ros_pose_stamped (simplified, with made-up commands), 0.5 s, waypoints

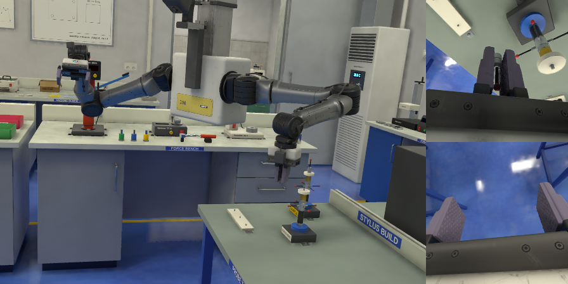R 504 -255 1203, 52 64 -57, 79 -61 4, 94. L 251 563 980, 0 0 -100, -21 98 0, 11. Base. Camera 1478 1315 1384, -74 -64 -21, -66 75 8
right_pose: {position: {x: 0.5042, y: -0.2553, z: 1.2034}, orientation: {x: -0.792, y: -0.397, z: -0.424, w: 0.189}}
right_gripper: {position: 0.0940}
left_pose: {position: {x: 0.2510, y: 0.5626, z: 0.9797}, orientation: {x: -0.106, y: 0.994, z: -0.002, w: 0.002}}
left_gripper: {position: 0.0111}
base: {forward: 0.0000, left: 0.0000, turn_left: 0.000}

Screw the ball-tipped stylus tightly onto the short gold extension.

left_pose: {position: {x: 0.2399, y: 0.6247, z: 0.9987}, orientation: {x: -0.287, y: 0.958, z: 0.000, w: 0.001}}
left_gripper: {position: 0.0004}
